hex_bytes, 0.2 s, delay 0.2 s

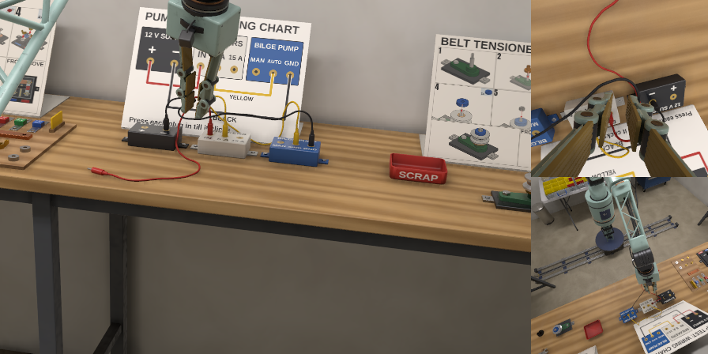R -117 458 1531, -8 93 36, -88 -23 42, 23. Camera 586, 3 37 93, 100 -7 0

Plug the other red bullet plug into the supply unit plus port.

8FA8337AC7888D5993CC1
